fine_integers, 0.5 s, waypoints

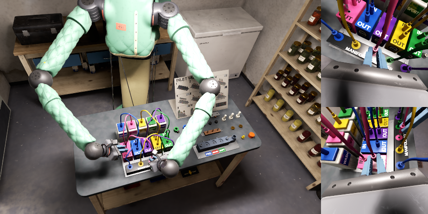R 795 55 114, -46 65 -61, 82 57 0, 13. L 831 218 85, -57 -41 -71, -58 82 -1, 13. Base. Camera 1397 199 1210, -65 3 -76, -4 100 8
79487,5530,11413,-10520,-20157,-5175,1305,83128,21810,8496,7145,-22674,3066,1284,0,0,0

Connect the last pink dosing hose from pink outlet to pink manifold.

79458,5596,10189,-10368,-20036,-5191,35,83224,21645,7043,7144,-22670,3066,0,2,-2,-3
